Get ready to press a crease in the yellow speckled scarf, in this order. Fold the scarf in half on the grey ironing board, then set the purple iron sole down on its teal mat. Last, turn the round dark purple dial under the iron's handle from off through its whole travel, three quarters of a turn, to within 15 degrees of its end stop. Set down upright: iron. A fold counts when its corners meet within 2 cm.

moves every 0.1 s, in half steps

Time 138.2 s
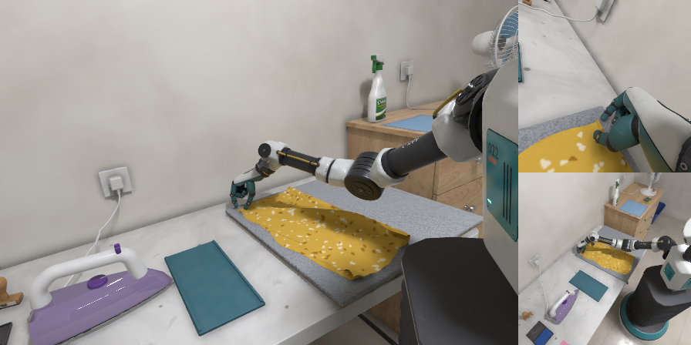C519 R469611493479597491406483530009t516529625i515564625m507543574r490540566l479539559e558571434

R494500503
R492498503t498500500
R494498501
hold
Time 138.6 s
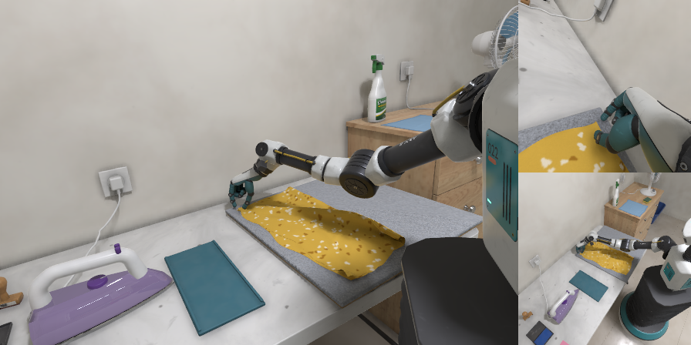C519 R468611495479597491406483530010t515529624i515564625m507543574r490540566l479539559e555569434

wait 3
R502496498
R502490498t499501500
R500482498
R500472496
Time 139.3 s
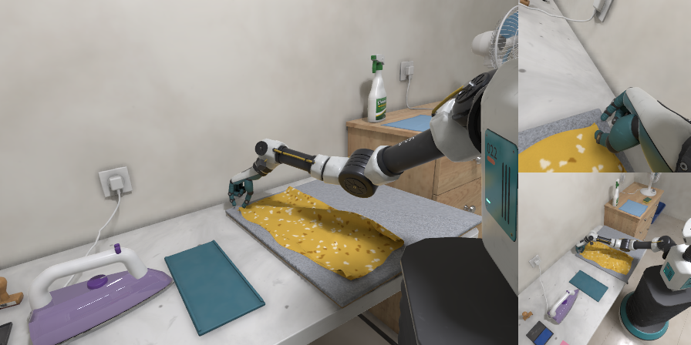C519 R468610495479597491406483530009t514530624i515564625m507543574r490540566l479539559e555568434

R505458492t501500500
R507448489
R509444485
R512446483
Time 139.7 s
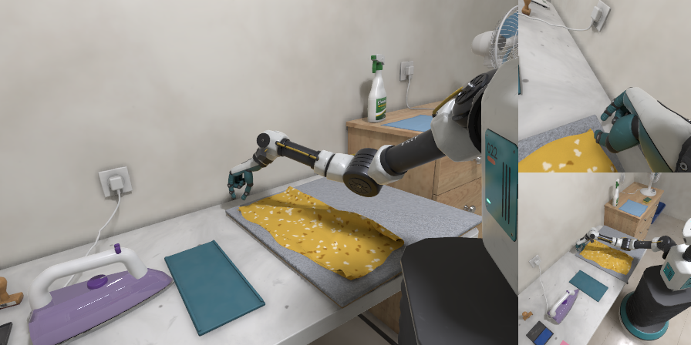C519 R469601493479597492406482530009t515530624i515564625m507543574r490540566l479539559e558569435

R509462487
R505482492
hold
hold
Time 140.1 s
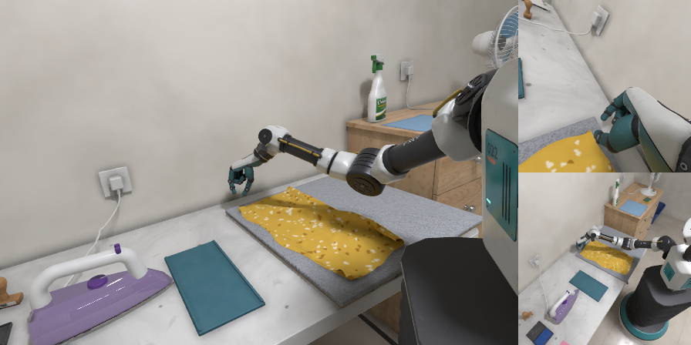C519 R470598492479597492406482530009t515530624i515564625m507543574r490540566l479539559e560569436

Rt500499500i500502500m500500501
Rt500490502i500513502m499499510r500499505l501500501
Rt500476502i501525502m498511532r499501524l501498514
Rt500469500i502532499m497540546r496528550l499510538
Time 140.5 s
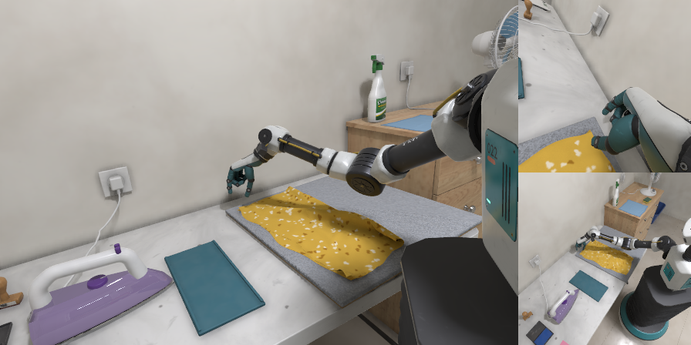C519 R469598492479597491406482529027t515519626i516578628m506543589r490538575l479538564e560569436

Rt500470497i504527497m498560537r496557548l495542546
Rt500480497i505516497m500550516r499556527l492566525
Rm501522502r501534504l494549504
Rm500508499r501516498l499520495
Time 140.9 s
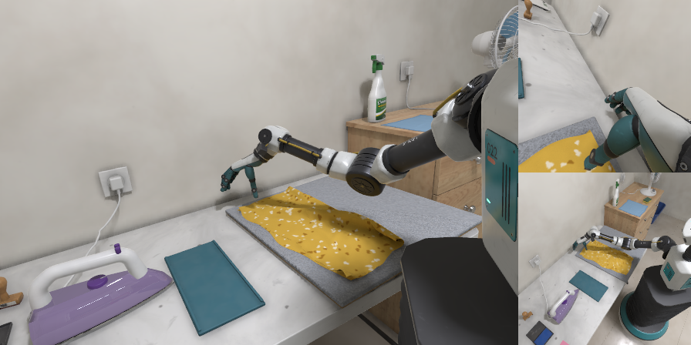C519 R469598492479597491406482529096t515488623i521605624m504603625r488597623l472597606e560569436

Ri500501500r500510498l500507496
R495490487502496498500t500511501i500486501m500488500r500491499l500495502
R481480470507486495500t500517501i500488501m500488500r500489500l499493503
R463464446511472491500t500515501i500488500m500488500r500489500l500492503
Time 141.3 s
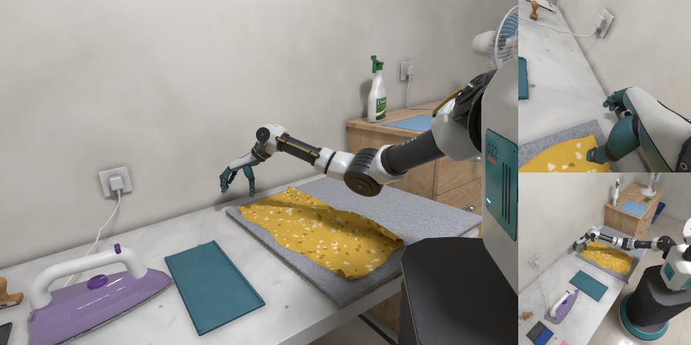C519 R467596489482598493404484524077t515501624i521593626m504594625r488594622l473590609e558569435

R449452425515460485500t500505500i500499500m500499500r500495500l500498501
R442442412519452486500t500509500i500495500m500495500r500493500l500499500
R439436404521448486500t500504500m500495500r500496500
R439434400521446488500r500497500
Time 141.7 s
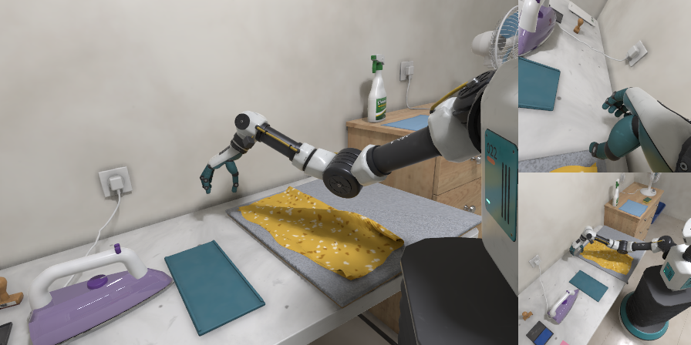C519 R457586473492600501401492491064t515509624i521588626m504588625r488587622l473588609e544566429

R440434398521446488500t500504500m500499500
R440440394519446490500t501514499i500494500m500497500
R440442392519444494500t500504500i500498500m500498500
R440446390518444496500t500494500
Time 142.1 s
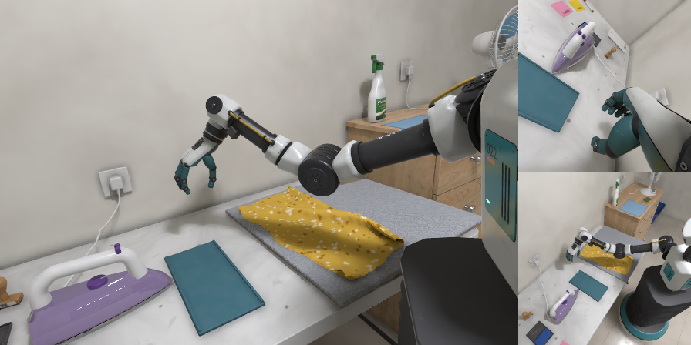C519 R445575453495599512411501455053t515516624i521584626m504585625r488586622l473588609e528558418

R440448392520446498500
R440452390520448500500
R440454390522448504500t500498500
R440458388522446504500
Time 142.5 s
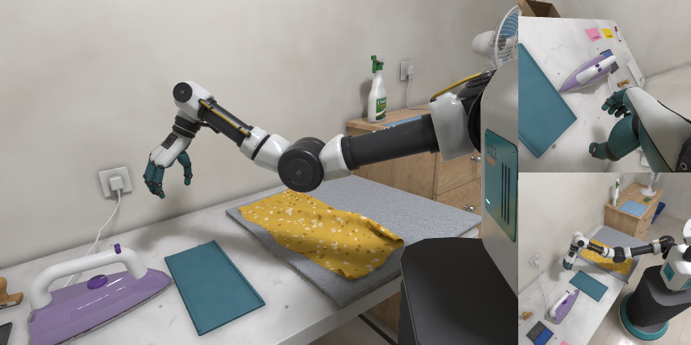C519 R433567433488596523431509428062t515508624i521585626m504585625r488586622l473588609e516550406

R440460388524446506500
R444464390525448508500
R446468390525448510500
R448472393527448511500
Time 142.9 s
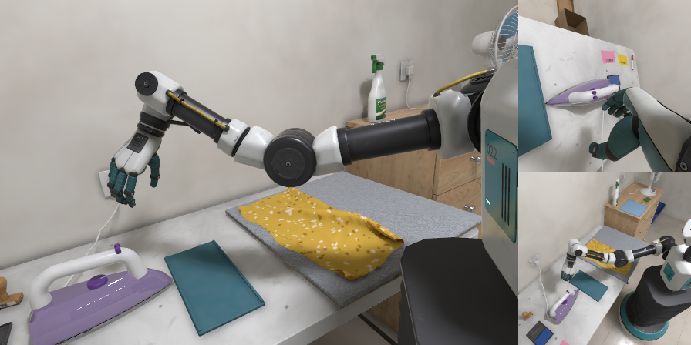C519 R422560412473591532460519410062t515508624i521585626m504585625r488586622l473588609e509541392

R450476395531448511500
R455480401531452513500
R460482410531456513500
R465484422529460513500
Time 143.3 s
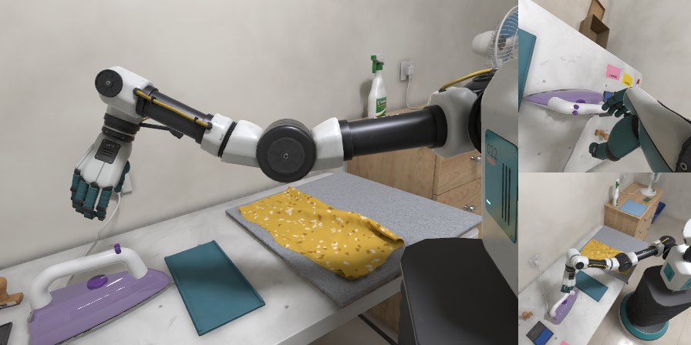C519 R412557394455581538487536408062t515508624i521585626m504585625r488586622l473588609e505534379

R472486433525464510500
R479488446521472510500
R484490456517478508500
R491492467512484505500
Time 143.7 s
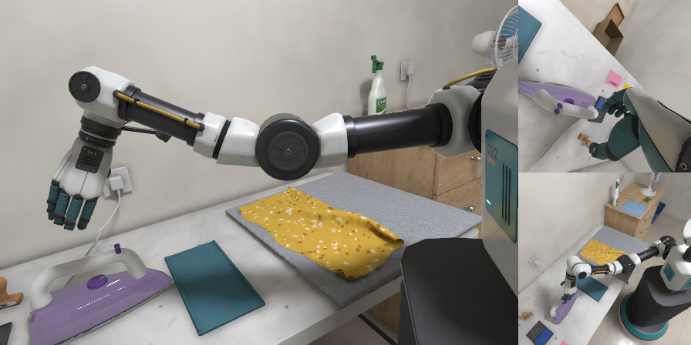C519 R407555385443572539501548412062t515508624i521585626m504585625r488586622l473588609e505530372

hold
hold
R502496498
hold
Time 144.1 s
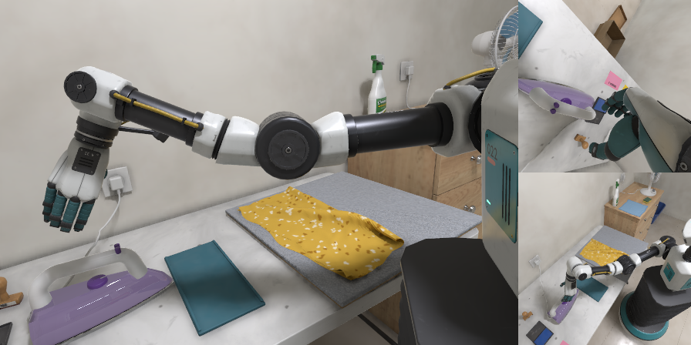C519 R407555383442572538503549413062t515508624i521585626m504585625r488586622l473588609e505529370

hold
R504500498
R502512498e498512502
R502530498e494538501
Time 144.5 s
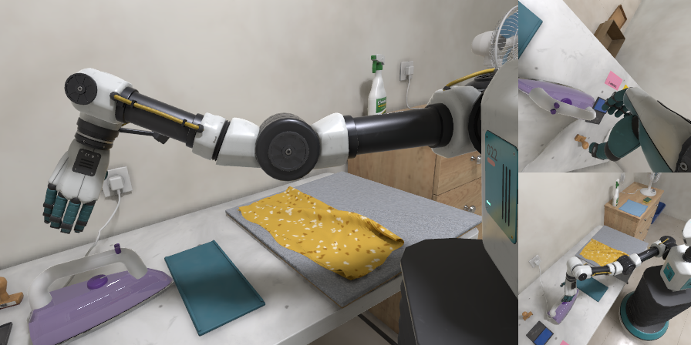C519 R407556383442572538502549413062t515508624i521585626m504585625r488586622l473588609e505530370

R500550498500500498500e490560501
R500562498e488580499
R500558498e488582499
R502548496e488580497
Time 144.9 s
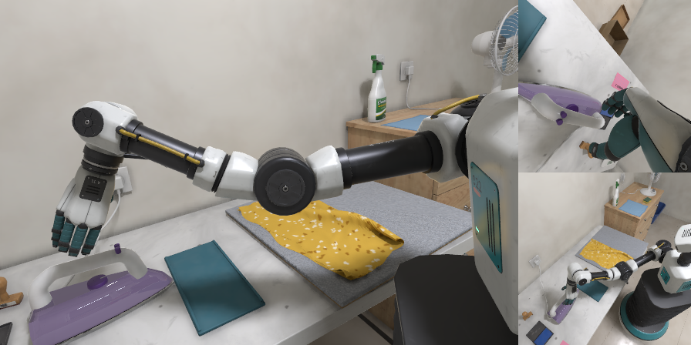C519 R406568384442572538503549413062t515508624i521585626m504585625r488586622l473588609e503544370

R504538496e488572497
R504530496e486566499
R504514496502500502500e486552499
R504498496
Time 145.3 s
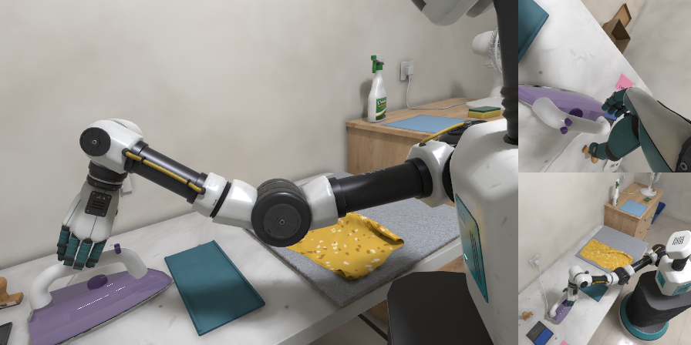C519 R407574383442572539503549413062t515508624i521585626m504585625r488586622l473588609e500558370

hold
R504490498
hold
hold
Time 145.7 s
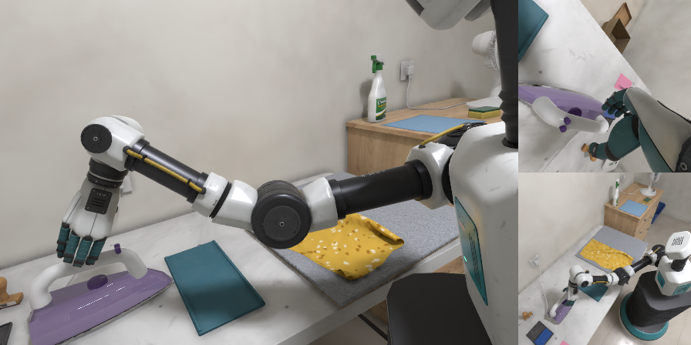C519 R407573383441571539502549413062t515508624i521585626m504585625r488586622l473588609e500558369

R487516505t500501500r500499500l500499500
R475530510t500505500i500498500m500499500
R467540513t500501500i500500499r500499500
R467540513i500501500r500497500l500497500
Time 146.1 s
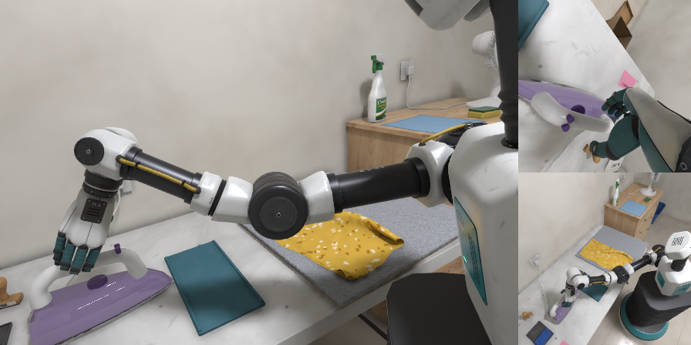C519 R402579385442571539503549413059t515511624i521584625m504585625r488585622l473587609e499555371

R475536512t500505500i500497500m500498500
R483534510t500502500i500497500m500497500
R491530509t500506500i500496500m500498500
R495530508t500499500i500499500
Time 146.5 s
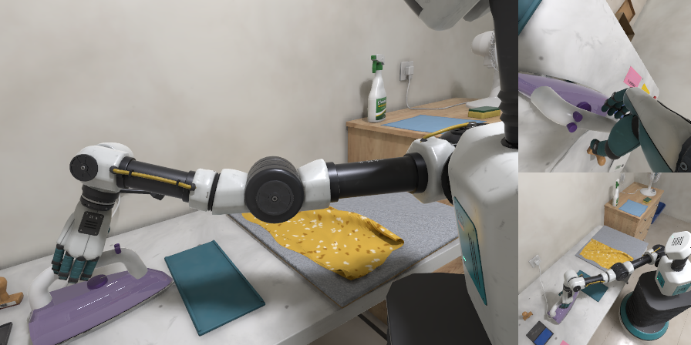C519 R398586388442571539502549413052t515514624i521581625m504582625r488583622l473584609e499549374

R497528508
R499528506i500501500
R502516504
Re500500504
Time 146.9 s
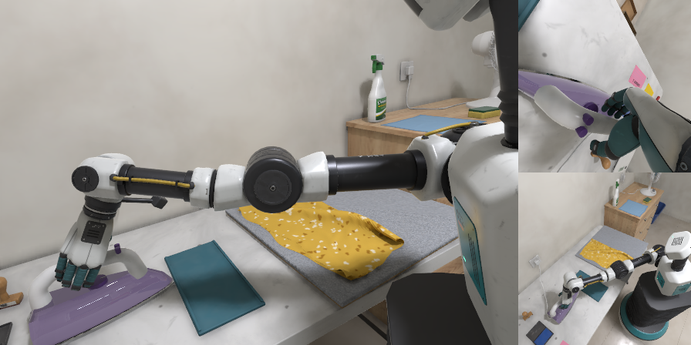C519 R397591389442571539502549413054t515512624i521582625m504582625r488583622l473584609e499545375

R506496499
hold
hold
hold
hold
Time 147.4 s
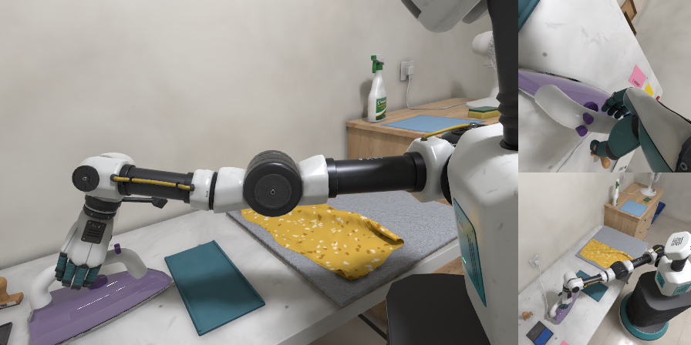C519 R397591389442571539502549413055t515512624i521582625m504582625r488583622l473584609e498546375

Rt500505500i500495500m500495500r500495500l500496500
hold
Rt500505500i500495500m500495500r500495500l500496500
Rt500504500i500495500m500495500r499500500l500496500
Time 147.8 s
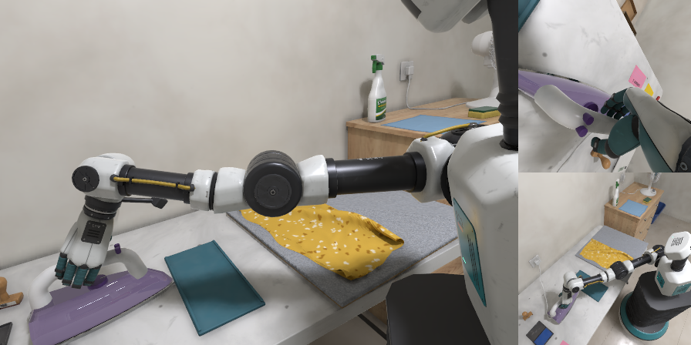C519 R397591389442571539503549413044t515517624i521576625m504577625r488579622l473579609e498546375

Rt500504500i500495500m500495500l500496500
Rt500504500i500495500m500495500r500501500l500496500
Rt500504500i500495500m500495500l500496500
Rt500504500i500495500m500495500l500501500
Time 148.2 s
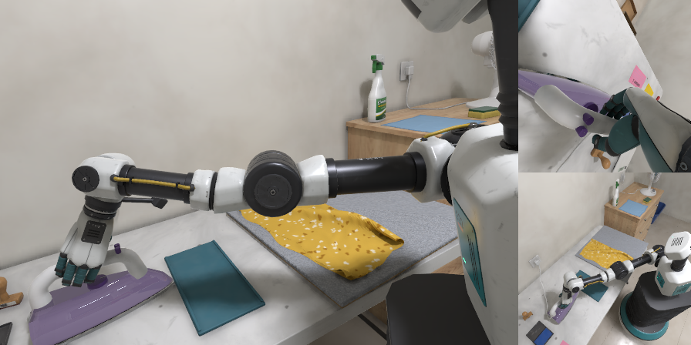C519 R397591389442571539503549413033t515522625i521570625m504570625r488580622l473575609e498546375

Rt500504500i500495500m500495500
Rt500504500i500495500m500499500
Rt500504500i500495500
Rt500504500i500495500
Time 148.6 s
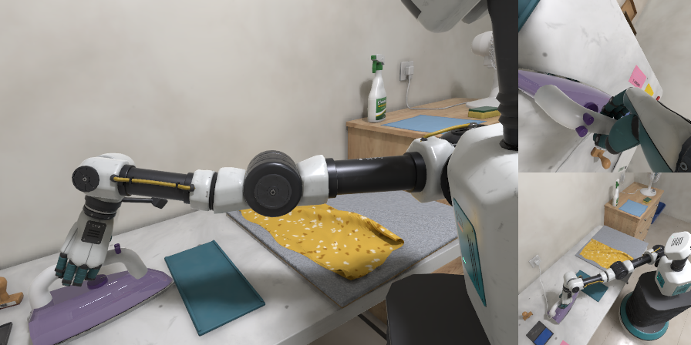C519 R397591390442571539503549413025t515526625i521563625m504570626r488580622l473577609e498546375

Rt499500500i500495500m500500499
Rt500499500i500495500
Ri500495500
Ri500495500
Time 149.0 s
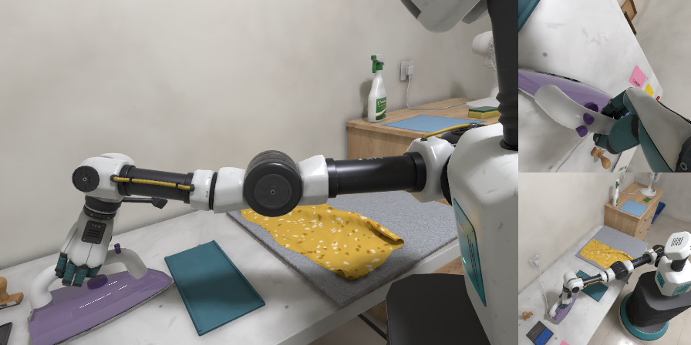C519 R397591390442571539503549413023t515526625i521559626m504570625r488580622l473577609e498546375

Rt500507499i500497499m500498500r500499500
Rt501515496i500494497m500497499r500498500
Rt501517496i499493497m500496499
Rt502517494i499491496m500495498r500497499l500499500
Rt503519494i499489496m500494498r500496499
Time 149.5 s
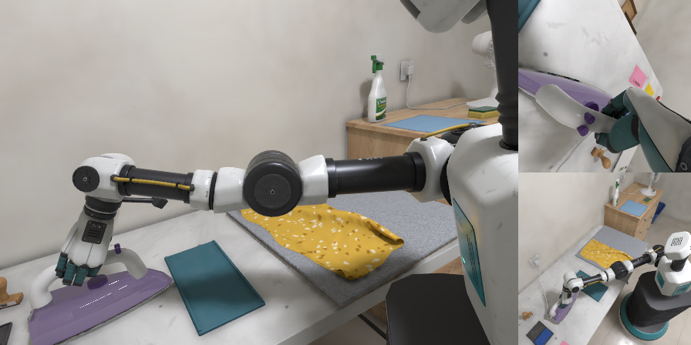C519 R397591390442571539503549413017t514530623i521556625m504569625r488578621l473577609e498546375

Rt503521493i500488495m500493498
Rt504524492i499487495m500493498r500496500l500498500
Rt504526490i499486494m500492497
R509488493r500495500
R509474489r500495499l500498500
R511462485
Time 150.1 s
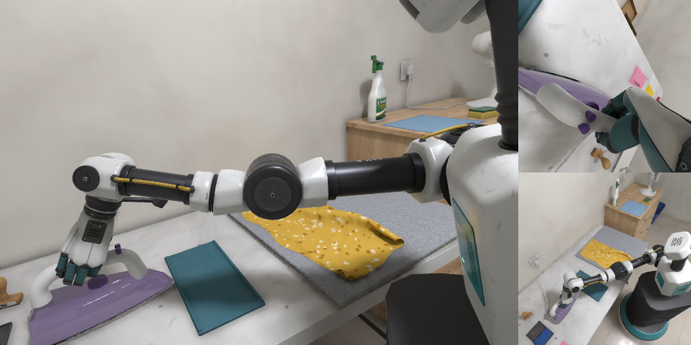C519 R397591389442572538504549413014t515532623i521556625m504568625r487578622l472577609e498548375

R510452483l501497500
R512448483t502520492i499483493m500491497r500495499l500498500
R513452485
R513454487t498519492i498481492l500498500
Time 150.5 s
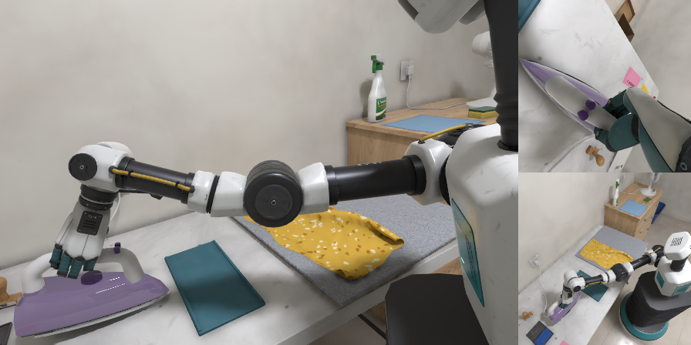C519 R398585387442571539503549413012t519536622i523558625m504568625r487575621l473574609e499550373

hold
hold
hold
Rt497518493r501496500l500498500
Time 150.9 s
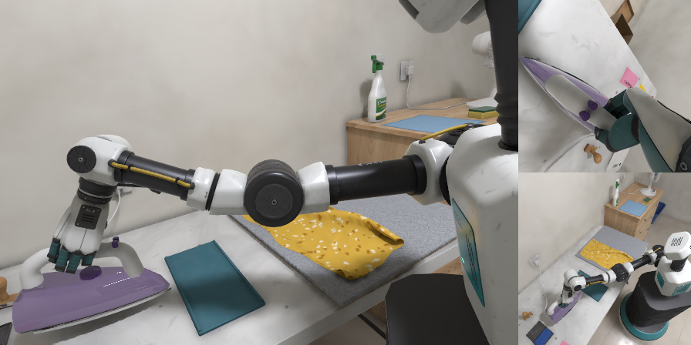C519 R399581386442571539503549413012t518536622i522558625m504567625r487575621l473573609e499550373

hold
R508488497
R514488499500504500500
R522486504500512500500t496519492m501491496r500496499
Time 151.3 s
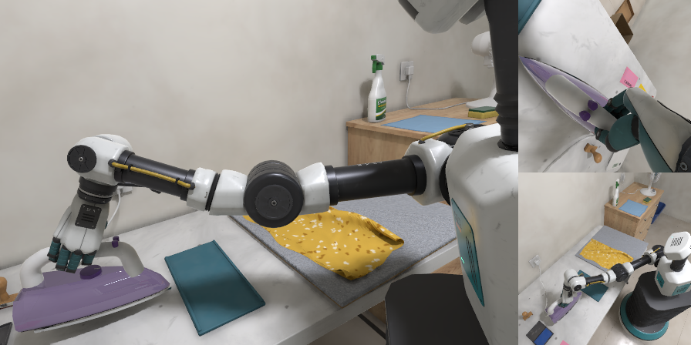C519 R399581386442571539502550413012t518536622i522558625m504567625r488574621l472572609e499551373

R531484509500520500500
R539482512500524500500
R543482514500528500500
R545482516500532500500t496518493m500492497l501498500
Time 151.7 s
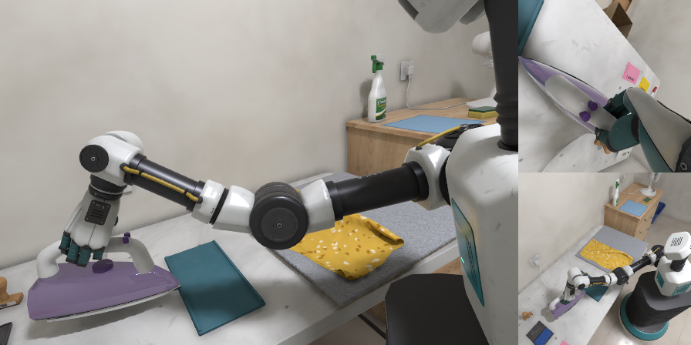C519 R405580390448571547489549414011t517536622i522557625m505567624r488574621l472572609e500561371

R548484519500536500500
R550484521500538500500
R552486523500538500500
R552486525500540500500
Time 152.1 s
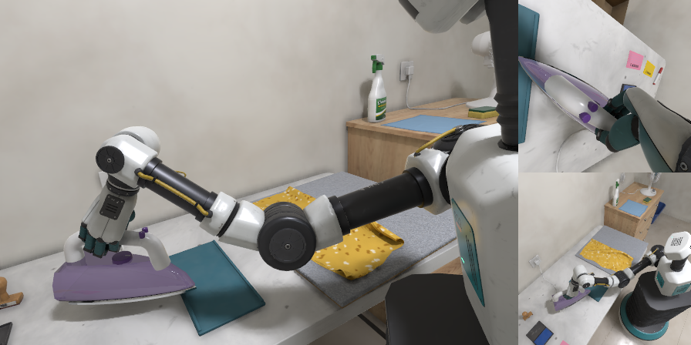C519 R414579395461571558469549419011t516535623i522556624m504567624r488574621l473572609e502569368

R554490523500542498500
R556490525500542498500
R556490525500542498500i498484494l502499500
R556490525500542500500
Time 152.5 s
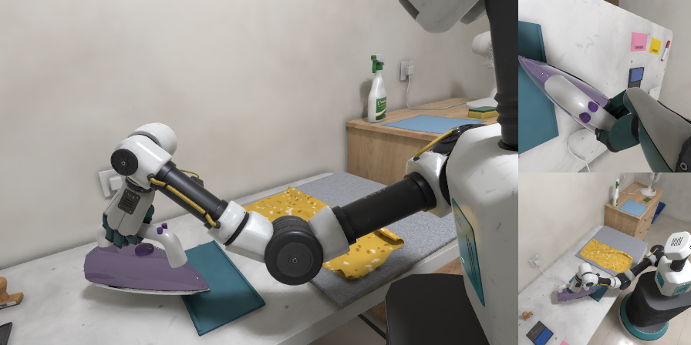C519 R425579401478572566449549430011t516535623i522556625m504567624r488574621l473572609e505575366

R554490525500544500500
R554492525500542500500t496518493i497484493r501496499l501500500
R552492527502542498500
R552494525502540498500
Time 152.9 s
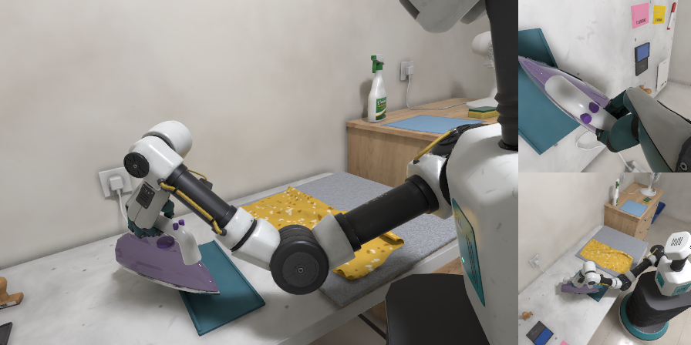C519 R436579407497572569431549447011t514535623i520556625m504566624r488574621l474573609e507579366

R548492525500538500500t499518493i500485493l500501500
R546492523500536500500
R542492522500534500500
R540492520500532498500
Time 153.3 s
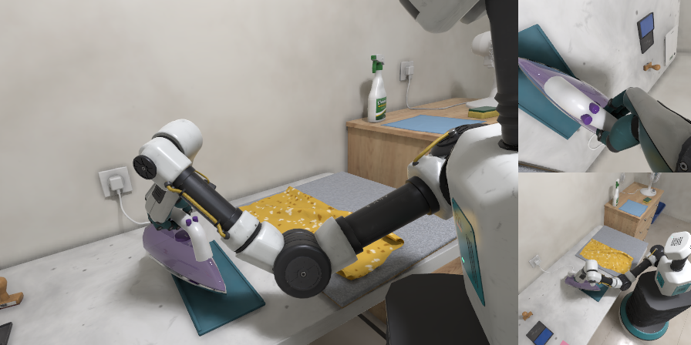C519 R445579413514572568420549465010t514535622i522556624m505566624r489574621l474574609e508582367

R536492518500528500500
R533492515500524500500
R523492508500518500500t501518494i498486495l499500500
hold
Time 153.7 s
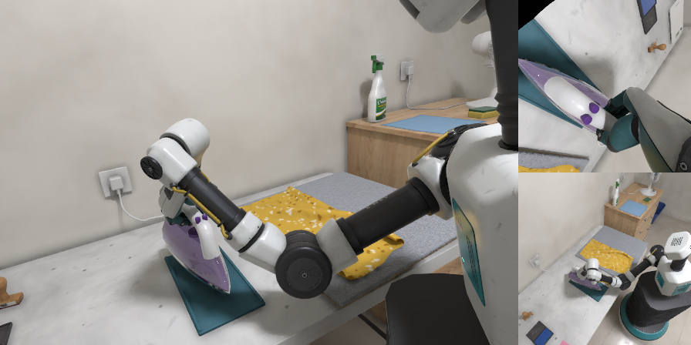C519 R451580416525572565416550478010t514535622i521556624m505566624r489574621l474574609e509584369

R504490496
hold
hold
hold
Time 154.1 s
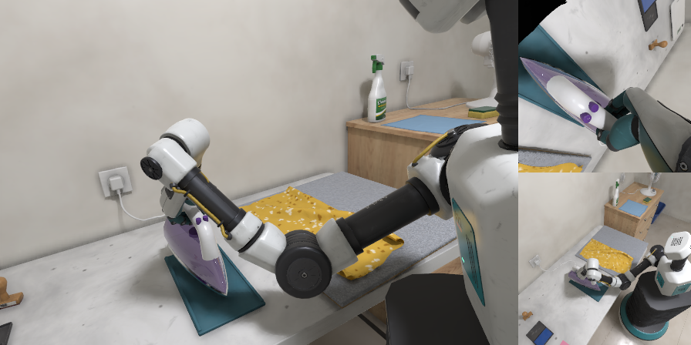C519 R452580416526572564416550479011t514536623i520557625m505566624r489574621l473574609e509584369

hold
R502488496
hold
hold
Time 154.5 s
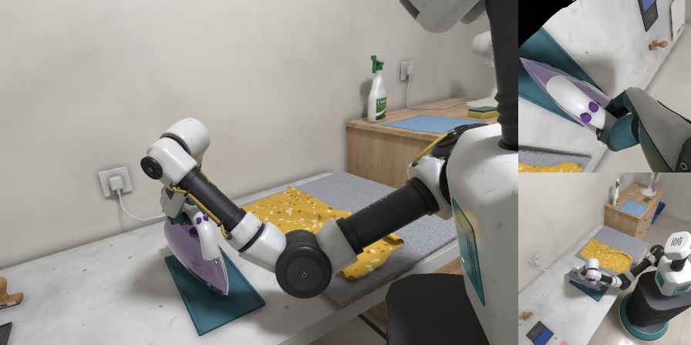C519 R452580416527572564416550479011t514536623i520557625m505566624r489574621l473574609e508584369

R504498496500502502500
R504508496498502502500
R504518498496502500500
R502520498494502499500
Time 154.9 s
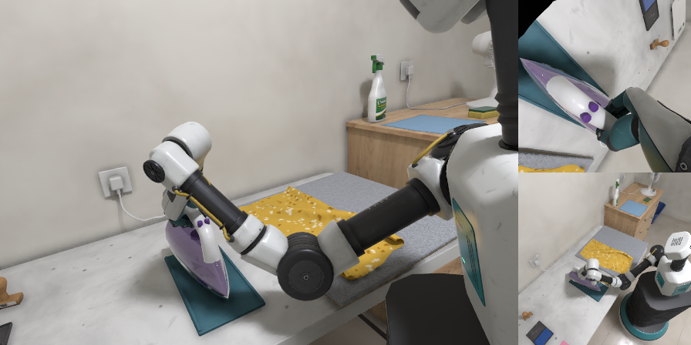C519 R452582417527573563416550479011t514536623i520557625m505566624r489574621l473574609e509585369

R502518498494502499500t501518493i500483493r499497500l499500500
R500516498494502499500
R500512498494502499500
R500510498494500499500
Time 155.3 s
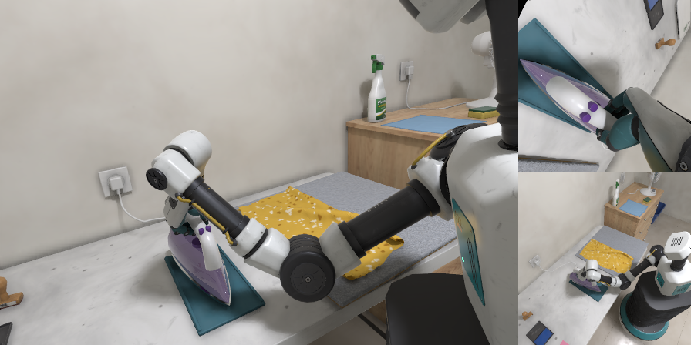C519 R452588417528575560416550478011t515536623i521557625m505566624r488574621l473574609e511587370

R502506496
R502504496
hold
R502498496t502519493m500491497r500496499l500499500
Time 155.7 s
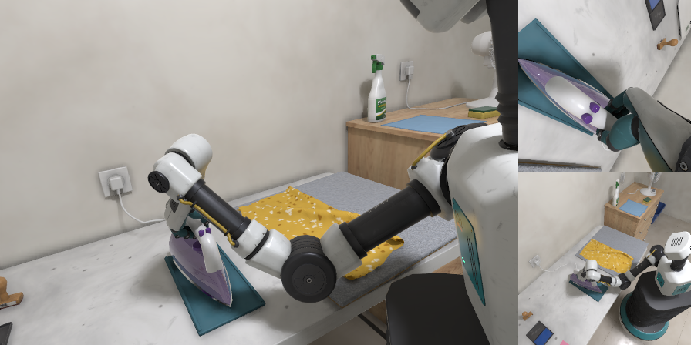C519 R452590417528576559416549477010t514536623i521556624m505565624r488574621l472575609e511588371

hold
hold
hold
R502500498t502510497i500492498m500497499r500498500
Rt501500500i500501500m500501500r500501500l500501500
